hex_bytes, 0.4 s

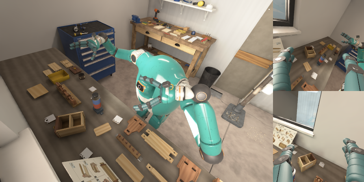R -302 404 736, -37 6 -93, -90 -29 33, 126, tips 0 -75 146, 12 74 147, -12 74 147. L 51 381 390, -93 29 23, 13 -33 94, 126, tips 0 75 145, 12 -74 147, -12 -74 147. Base. Camera 1673, 6 69 72, 100 -9 0

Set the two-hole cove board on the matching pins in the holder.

8008008008008008000008008008008008008008008008008008008008008008000008008008008008008008008008009BE6F5824
